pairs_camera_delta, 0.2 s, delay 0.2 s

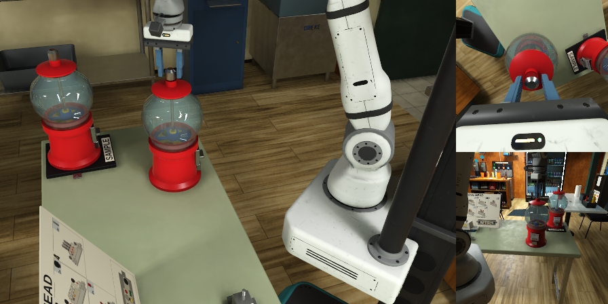R -146 -203 1109, -4 80 60, -99 -10 6, 37. Base. Camera 1685, 4 -80 -60

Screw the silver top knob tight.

position x=+0 y=+0 z=+0 rotation rx=+2.0 ry=-42.0 rz=-31.4 grip=-37
